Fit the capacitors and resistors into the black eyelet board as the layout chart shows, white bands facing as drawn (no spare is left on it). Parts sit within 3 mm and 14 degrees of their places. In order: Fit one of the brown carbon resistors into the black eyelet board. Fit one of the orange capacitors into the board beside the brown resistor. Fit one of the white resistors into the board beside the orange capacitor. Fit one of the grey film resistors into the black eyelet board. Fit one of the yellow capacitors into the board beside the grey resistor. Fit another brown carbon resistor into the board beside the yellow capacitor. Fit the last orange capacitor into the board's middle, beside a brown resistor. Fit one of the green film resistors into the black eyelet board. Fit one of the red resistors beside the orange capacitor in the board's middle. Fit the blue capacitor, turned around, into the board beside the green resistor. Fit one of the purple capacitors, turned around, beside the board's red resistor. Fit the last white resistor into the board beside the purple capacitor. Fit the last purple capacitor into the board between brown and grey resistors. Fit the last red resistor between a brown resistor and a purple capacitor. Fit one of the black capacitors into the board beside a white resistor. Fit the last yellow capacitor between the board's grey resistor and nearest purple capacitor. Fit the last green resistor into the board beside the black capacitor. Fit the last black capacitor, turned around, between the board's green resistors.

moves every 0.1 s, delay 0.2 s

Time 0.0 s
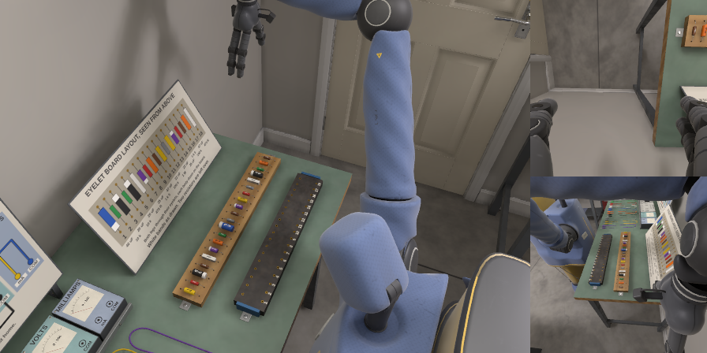C548 R485714569500600500458500409152t500408677i515590678m485590678e564637489

R501498498
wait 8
R501498501500499500500t500501500i500499500m500499500
R503498510500491501500t500509500i500491500m500491500
R506499519499482503500t500512500i500488500m500488500
R508499522498475504500t500511499i500489499m500489499e491509511
R508499522498470504500t500508499i500490499m500490499e488512512
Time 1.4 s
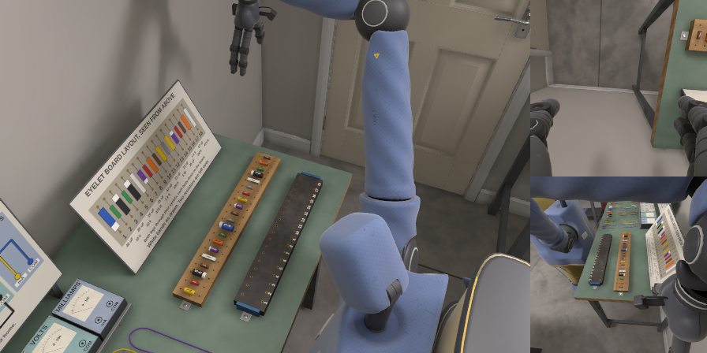C548 R486714574498600499471498404142t500417677i515582679m485582679e562637489

R508500521499468505500t500507500i500489500m500489500e486511512
R507501518499468505500t500506500i500488500m500488500e483513512
R507504516499468505500t500506500i500488500m500488500e480514515
R506509514498468505500t500507500i500488500m500488500e478516514
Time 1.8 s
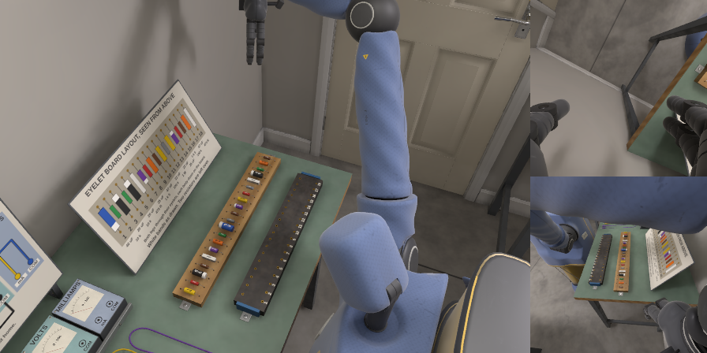C548 R489715583493600493519495402119t500426677i515568678m485568678e557641493

R505514511498468504500t500508500i500488500m500488500e478516513
R505518509499468504500t500508500i500488500m500488500e479517513
R504521506498468505500t500509500i500488498m500488498e484514511
R504525504498470505500t500509500i500488492m500488492e491511509
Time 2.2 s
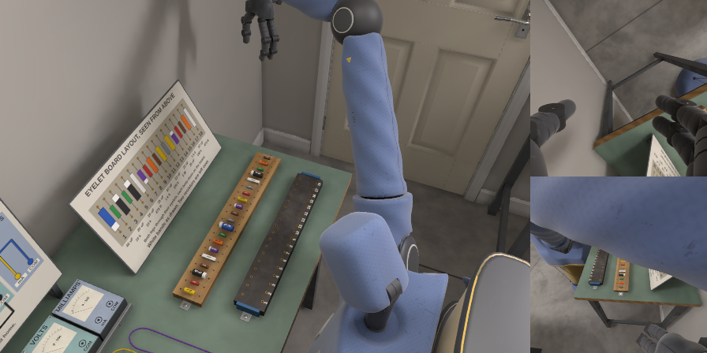C548 R491720589491599487559495419099t500434677i515555678m485555678e551645497

R503527502499478503500t500510500i500488487m500488487e504508509
R503527501500487502500t500510500i500489485m500489485
R501515499501494501500t500510498i500496493m500496493
R500504498t500512490i500498495m500498495
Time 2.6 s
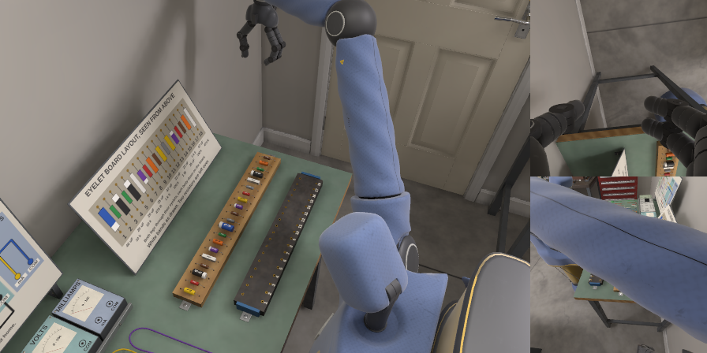C548 R493732591492598480585496448071t500445677i515539668m485539668e549648499

R500498498t500512486
Rt500510488i500500499m500500499
Rt500508499i500496498m500496498
Rt500497504i500500499m500500499
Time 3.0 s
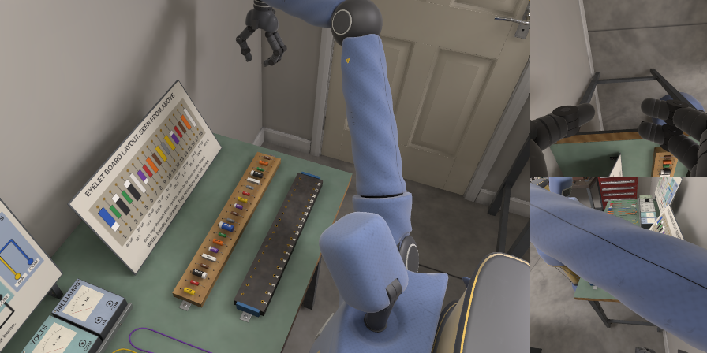C548 R493735591492598481587497451050t500462664i515535661m485535661e552649501

R501497498t500499499
R501496497t500501495i500501500m500501500
Rt500502492i500501500m500501500
hold
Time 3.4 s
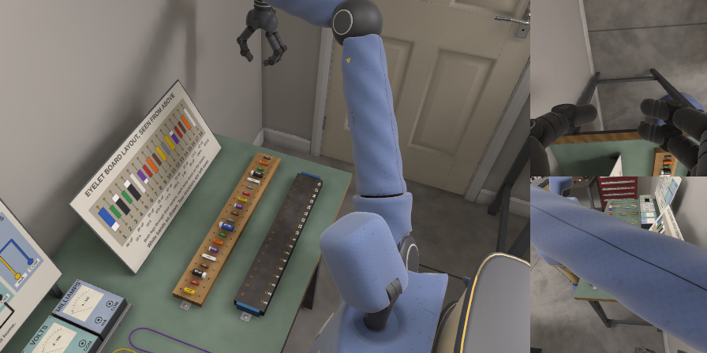C548 R493735591492598481587497451048t500463663i515534660m485534660e553649501

hold
B499502500
B496508500
B490517500
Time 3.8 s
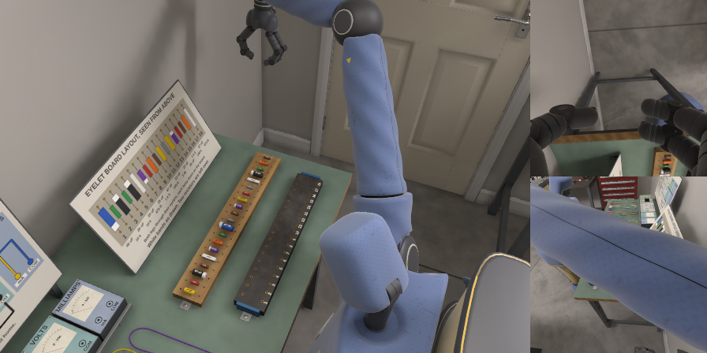C548 R493735590492598481587497451048t500464658i515535660m485535660e553649500

B485526500
B481535501
B477543501
B473549500
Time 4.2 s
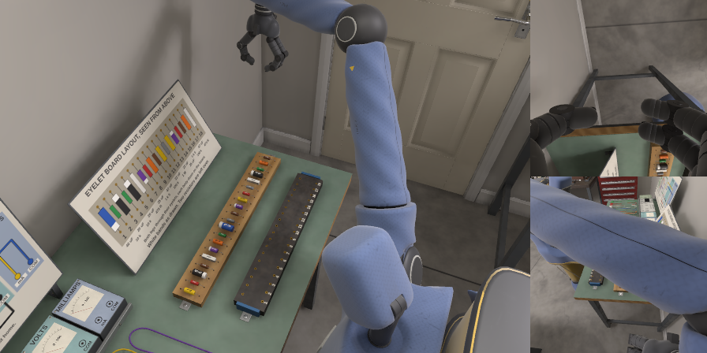C548 R493735578492598481587498451048t500464658i515535660m485535660e554648487

B470553500
B469556501
B468557501
B468557500
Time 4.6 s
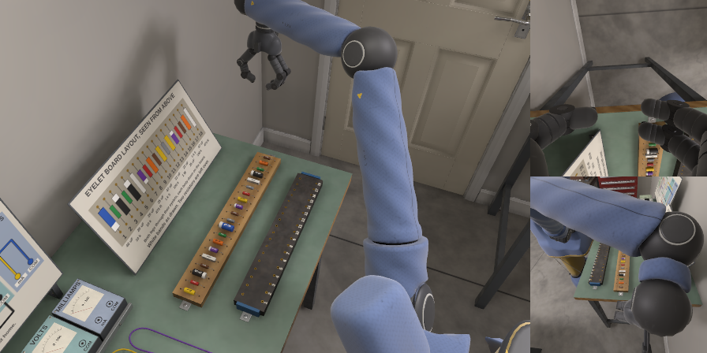C548 R495735551492598481587497451048t500464658i515535660m485535660e555648461

B470555500
B472551501
B475545501
B479538500
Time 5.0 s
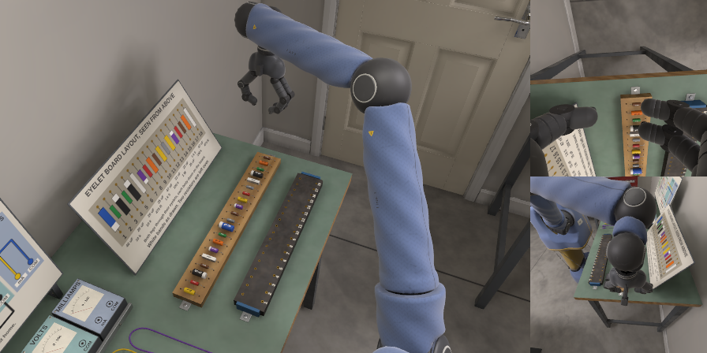C548 R496735524492598481587498451048t500464658i515535660m485535660e557649434

B484530500
B489521500
B494511500
hold
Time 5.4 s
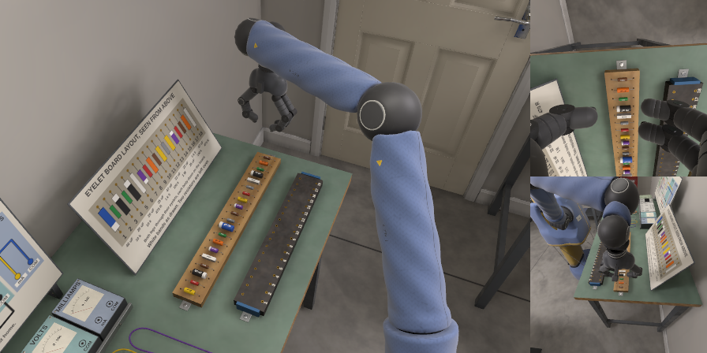C548 R497735508492598481587498451048t500464658i515535660m485535660e557649419

hold
hold
hold
R501495496
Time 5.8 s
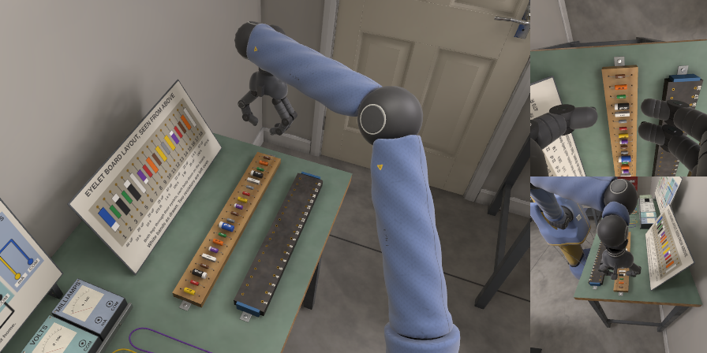C548 R497736508492598481587497451048t500464658i515535660m485535660e558649418

R502498496
R501507497
R501518498
R501530498
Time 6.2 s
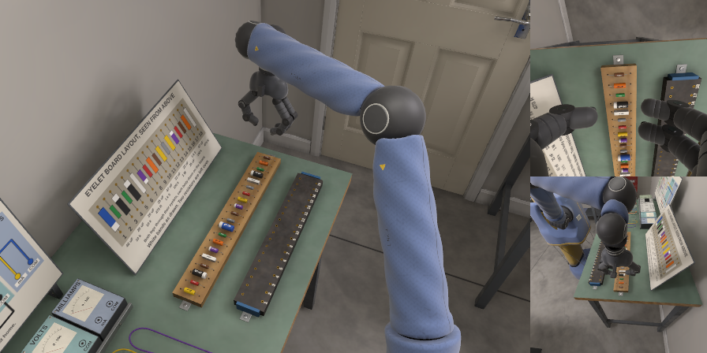C548 R498736507492598481587498451048t500464658i515535660m485535660e560649419

R501537498
R501539498
R501535497
R501527496
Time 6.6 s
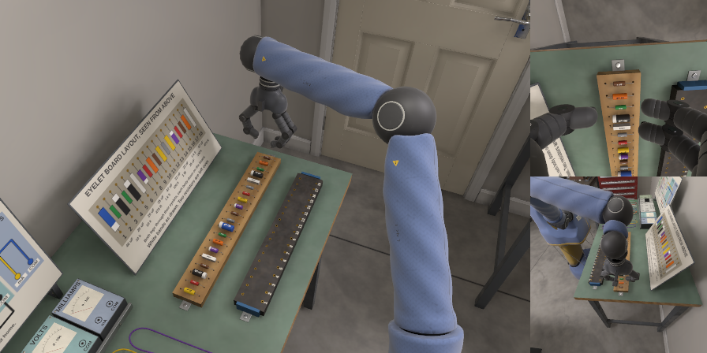C548 R498752507493598481587497451048t500464658i515535660m485535660e568656426

R501519497
R501509498e503513510
hold
hold
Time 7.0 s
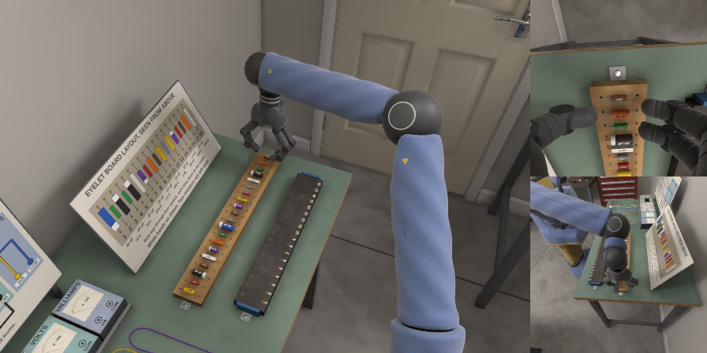C548 R498762506492598481587497451048t500464658i515535660m485535660e573661430

R500498498
R500499498
R500502499500501500500
R500505499499501500500
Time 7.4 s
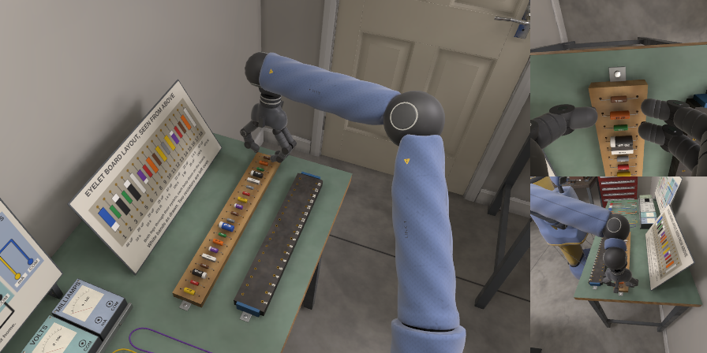C548 R498762506492598481587498451048t500464658i515535660m485535660e574661430

R500507499
R500507499
R500505498
R501503498
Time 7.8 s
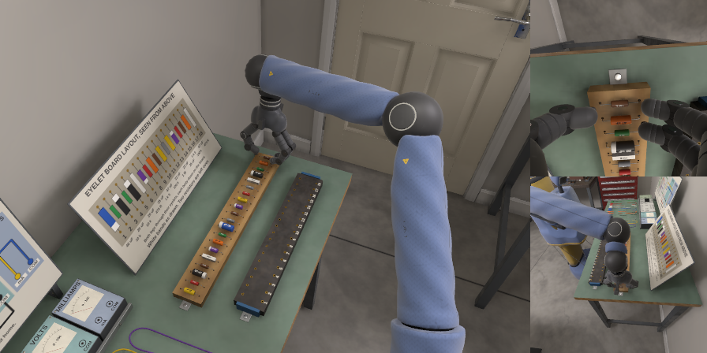C548 R498765506492598480587497450048t500464658i515535660m485535660e574663432

R501501499
R501500499
hold
hold
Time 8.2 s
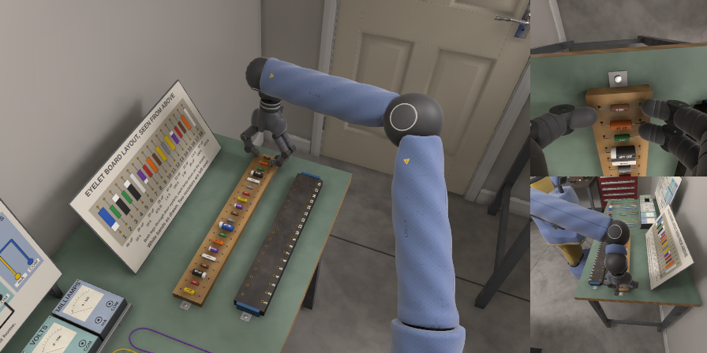C548 R498767506492598480587497450048t500464658i515535660m485535660e575664432

hold
Rt500500501i500499500m500499500
Rt500502501i500498500m500498500
Ri500497500m500497500
Rt500501500i500499500m500499500
Rt500502499i500498500m500498500
Rt500503499i500500501m500500501
Rt500504499i500498500m500498500
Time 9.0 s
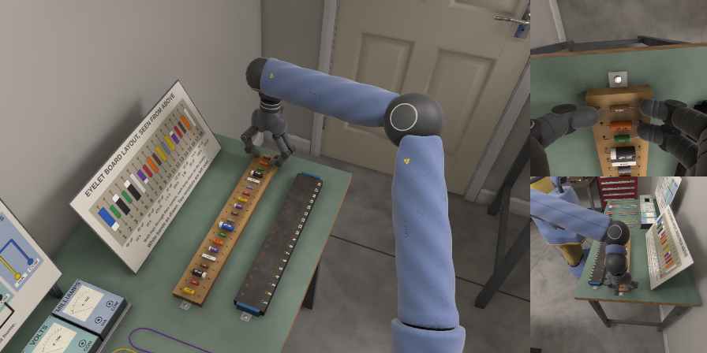C548 R498767506492598480587497450044t500466659i515533660m485533660e575664432

Rt500505499i500497499
Rt500504499m500498499
R500499499
R500497499
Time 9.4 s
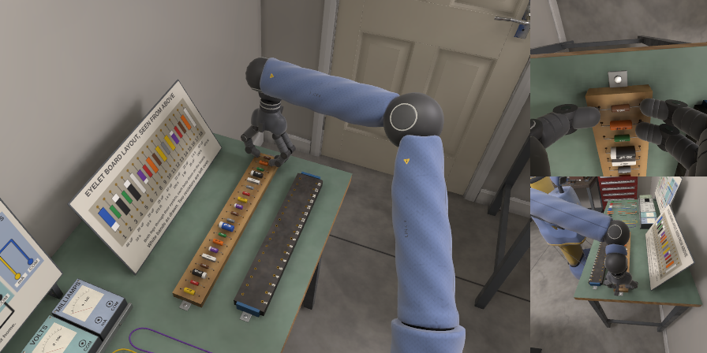C548 R498767506492598480587497450042t500468659i515534660m485531660e575664432

R500495499
R500492499
R500488499
R502483497
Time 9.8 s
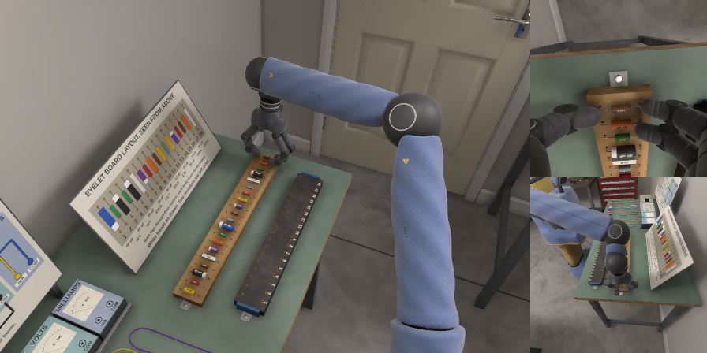C548 R497766506492598480587497450042t500468659i515534660m485530659e574663432

R503479494
R509478486
R519479474
R527485465
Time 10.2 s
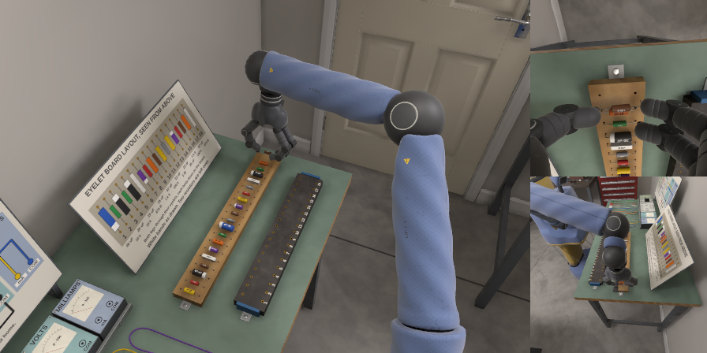C548 R499758504492598481587497450042t500468659i515534660m485530659e576659428

R529492461e548498495
R529497460500500499500e546499492
R528499460e539489482
R528500460e536488480
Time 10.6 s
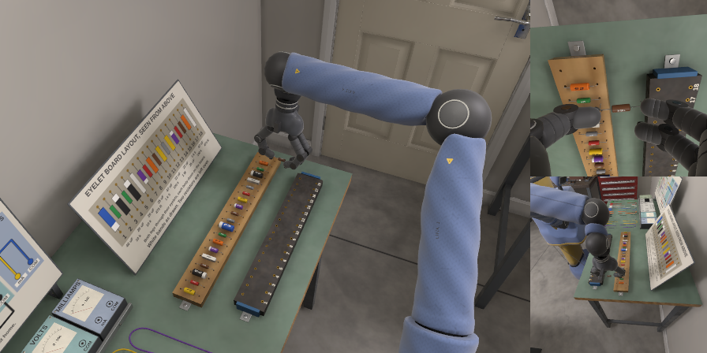C548 R511754488492598482587498450042t500468659i515534660m485530659e599656424

R526503463e532493484
R522510471e526501491
R513513483499499500500
R505511493
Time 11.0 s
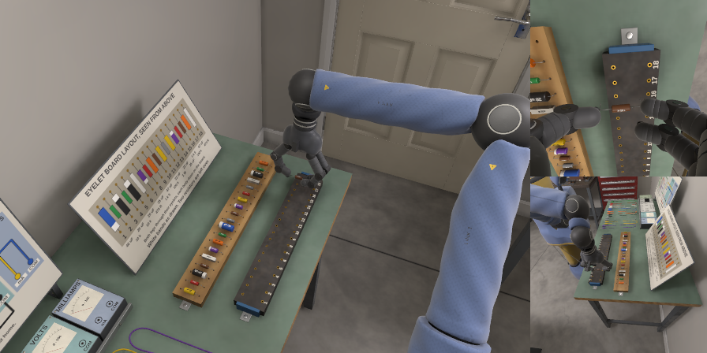C548 R522757473492598482587498450042t500468659i515534660m485530659e615652416

R501506497
hold
Ri500495498
hold
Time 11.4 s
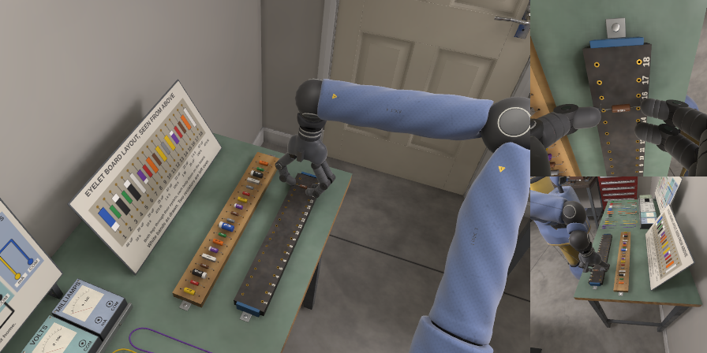C548 R523761471492598481587497451042t500468659i515534660m485530659e617654416

R500499499500501499500
R500503500499502498500
R500505500499502498500
R500504499
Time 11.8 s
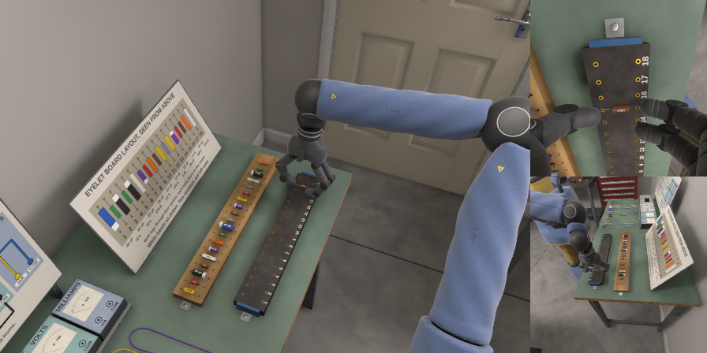C548 R523761471493598480586496449042t500468659i515534660m485530659e616654417

R501502498500501500500
R501502498
R501503499
R500504499
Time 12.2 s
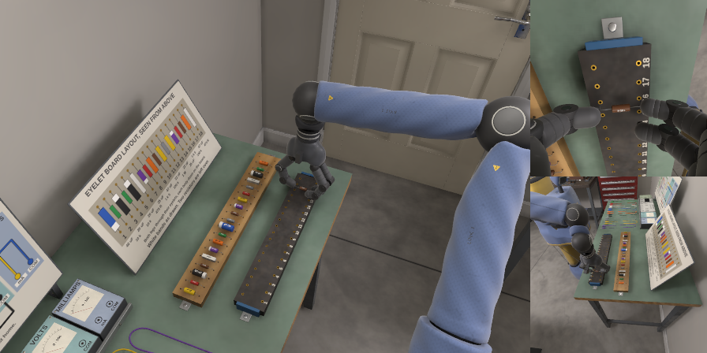C548 R524763471494598480585495448042t500468659i515534660m485530659e615655418

R500503499
R501502499
hold
R500499499
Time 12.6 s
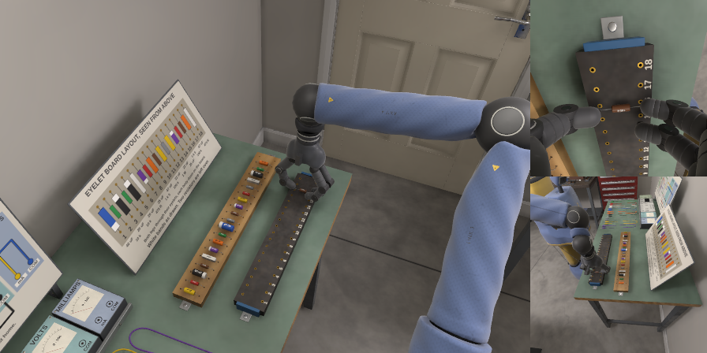C548 R523765471494598480585495448042t500468659i515534660m485530659e616656419

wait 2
Rt500502499
Rt500501500i500498499
Rt500499500i500501500
Rt500498500i500502502m500502500
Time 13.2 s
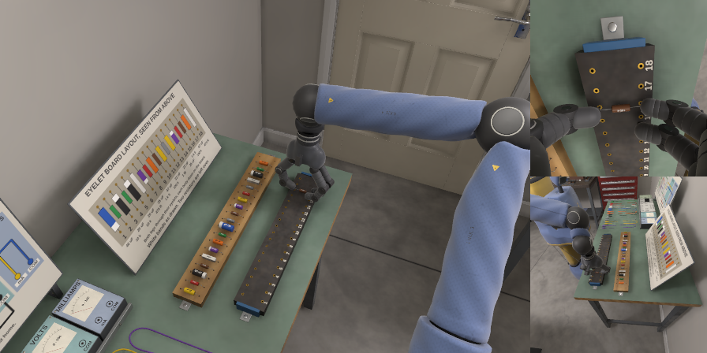C548 R523766472494598480585495448042t500468659i515534660m485530659e616656419

Rt500497500i500503504m500503500
Rt500497500i500501501
Ri500499498m500503501
hold
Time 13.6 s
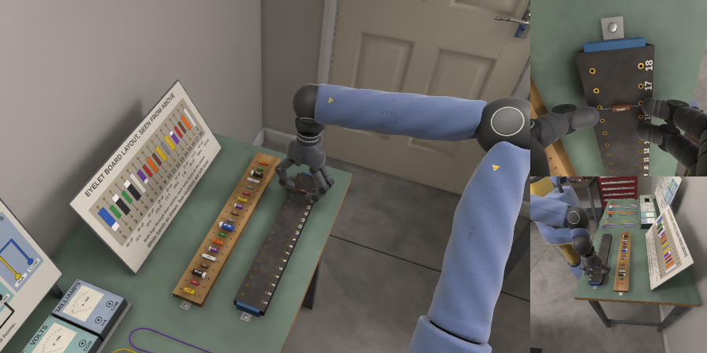C548 R523765472494598480585495448047t500465659i515536662m485533659e616656419

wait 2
R500492499
R499486500
R494481505
R486479512
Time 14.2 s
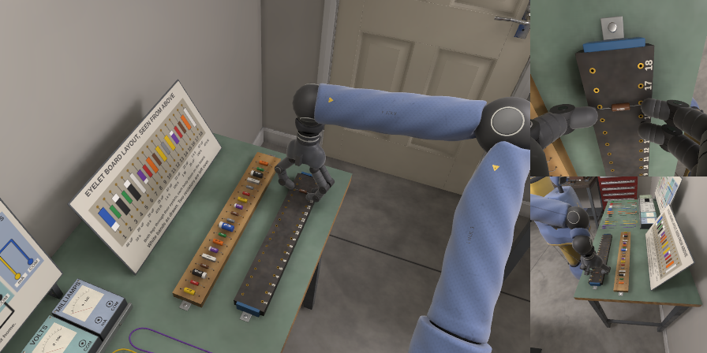C548 R523764472494598480585495448048t500464659i515535660m485534660e615655418

R476484523501499500500
R468492531501499501500
R465497535
R465499536501499501500
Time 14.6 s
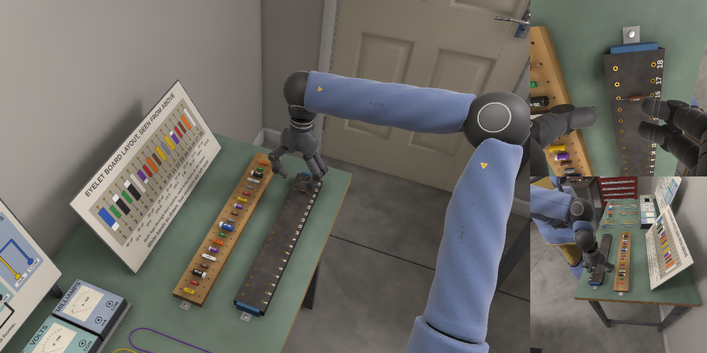C548 R517757478494598480586495449048t500464659i515535660m485534660e605651418

R466502534501499502500
R469507530501499502500
R480513521
R490517511
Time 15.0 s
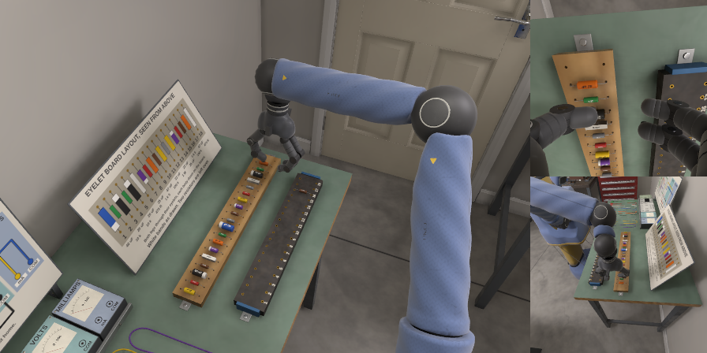C548 R500758495493598480587496450048t500464659i515535660m485534660e577654424

R497513503
R500507499
R500504498
R500503499
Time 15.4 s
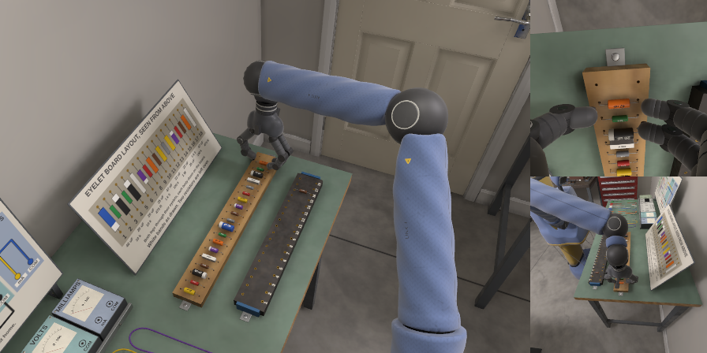C548 R495765500493598480587496450048t500464659i515535660m485534660e575657427

hold
R501500499
R501499498
hold
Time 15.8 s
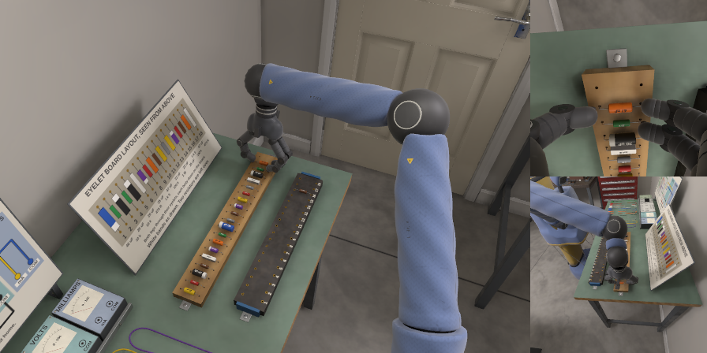C548 R495766500492598481587497450048t500464659i515535660m485534660e575658428

hold
Rt500504500i500496500m500496500
Rt500501500i500498500m500499500
Rt500502499i500497499m500498499
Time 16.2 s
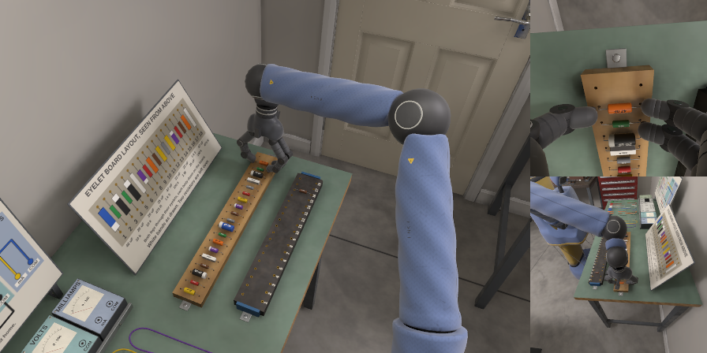C548 R495767500492598481587497450047t500465659i515534660m485534660e575658428

Rt500502500i500499500
Rt500504499i500498499m500498499
Rt500505499i500497499m500498500
Rm500498500
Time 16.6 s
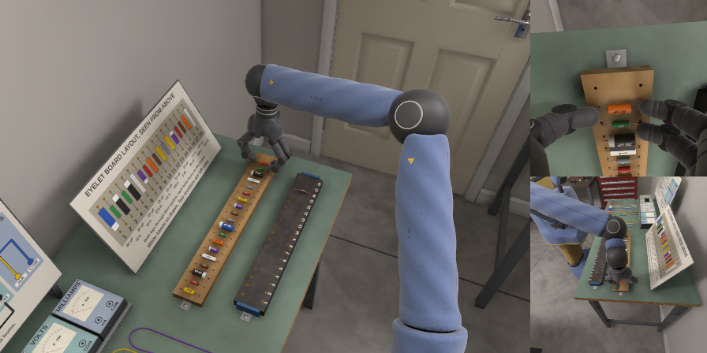C548 R495767500492598481587497450043t500467659i515533660m485532659e575658428

hold
R500498499t500503499
R500496499
R500493499
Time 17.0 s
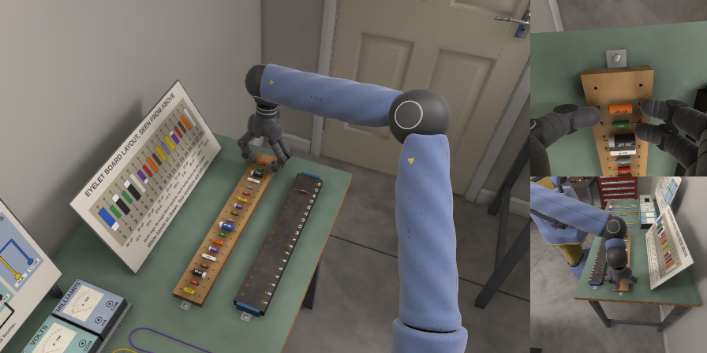C548 R495767500492598481587497450042t500468659i515534660m485530659e575658428

R500490499
R501487498
R503483497
R506480495
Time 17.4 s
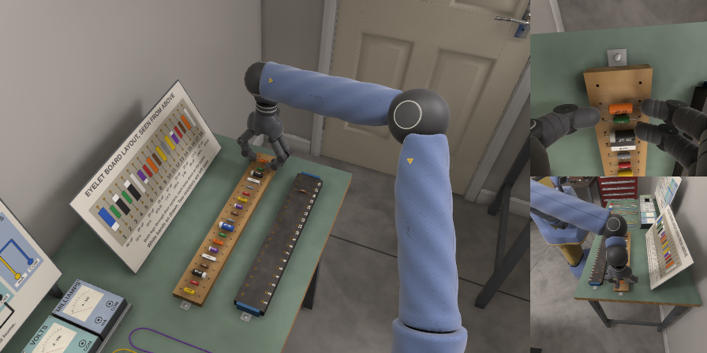C548 R495763500492598481587497450042t500467659i515534660m485530659e575657427

R515479487
R526480479e528492492
R535486473
R539494470
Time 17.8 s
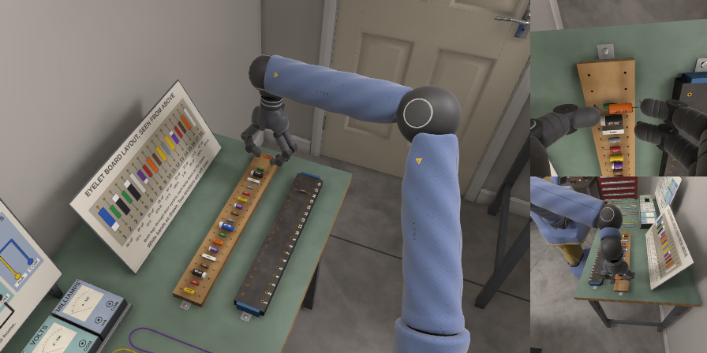C548 R502755495492598481587498450042t500467659i515534660m485530659e583652422

R539499469
R538501470
R533506474
R526510479
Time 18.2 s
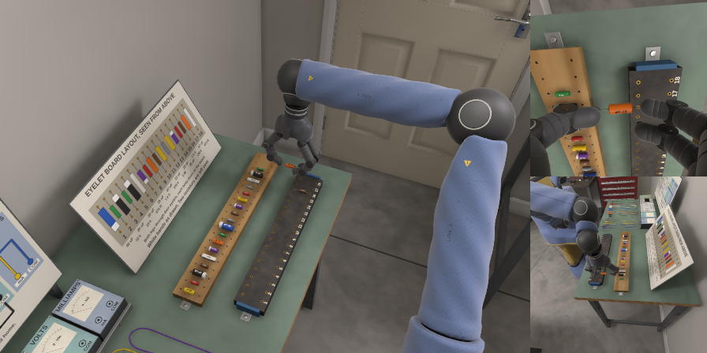C548 R518754483491598482587498450042t500467659i515534660m485530659e605650417

R515513487
R506512494
R502507498
hold
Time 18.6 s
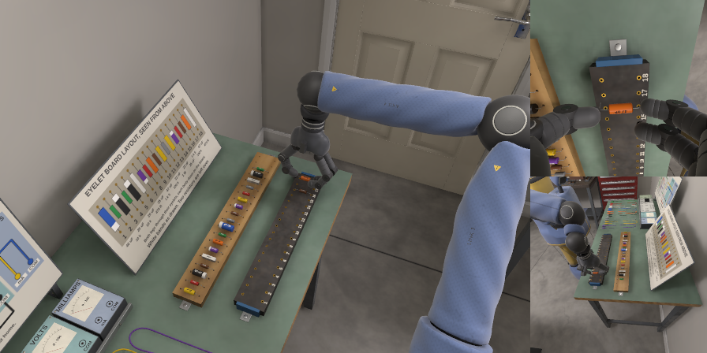C548 R526760477492598481587498450042t500467659i515534660m485530659e615653416

hold
hold
R500501498
R500503498
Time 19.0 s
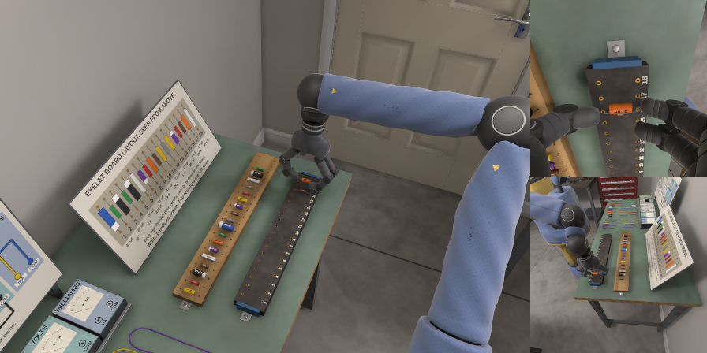C548 R526761477492598481587497450042t500467659i515534660m485530659e615653416

R501504499
R501503499
R500502499
R500502499
